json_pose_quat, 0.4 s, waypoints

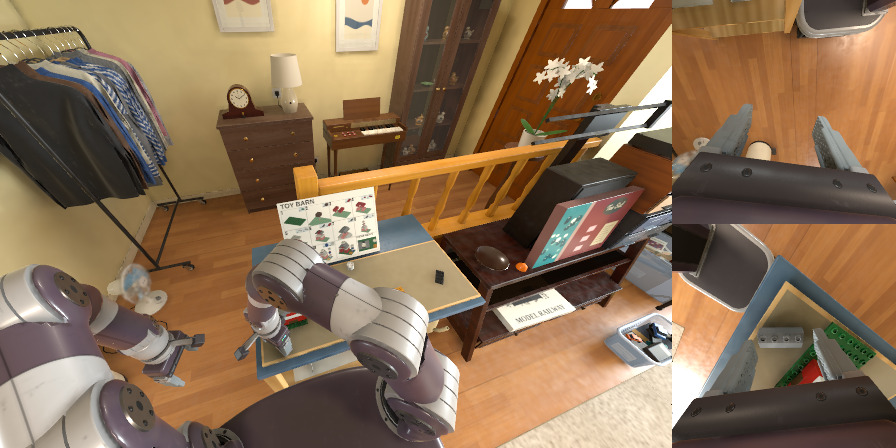R 319 80 63, 0 1 -100, 70 71 1, 71. L 322 328 100, 0 0 -100, -96 27 0, 76. Base. Camera 21 -22 821, 69 -21 -69, -29 -96 0
{"right": {"position": [0.319, 0.080, 0.063], "rotation": [0.001, 0.380, 0.925, 0.004], "gripper": 0.071}, "left": {"position": [0.322, 0.328, 0.100], "rotation": [0.002, 0.606, -0.796, -0.001], "gripper": 0.076}, "base": [0.000, 0.000, 0.000]}

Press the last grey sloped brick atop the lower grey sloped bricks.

{"right": {"position": [0.319, 0.077, 0.064], "rotation": [0.002, 0.119, 0.993, 0.003]}}
